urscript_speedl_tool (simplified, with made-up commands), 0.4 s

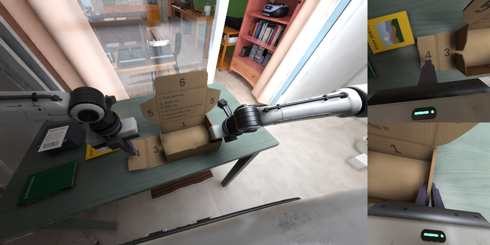R 139 479 338, -14 90 42, 95 0 32, 14. L -198 431 230, 3 99 10, 95 -6 32, 0. Base. Head -12 49. Camera 1298, 0 75 66, 100 0 0

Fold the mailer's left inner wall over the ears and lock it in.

right: speedl(in_tool([0.000, 0.000, 0.000, 0.00, 0.00, 0.00]), a=5)
right: rq_move(226)
left: speedl(in_tool([0.004, -0.121, 0.105, 0.14, 0.11, 0.02]), a=5)
left: rq_move(255)
set_base([0.000, 0.000, 0.000])
set_head([0.00, 0.00])
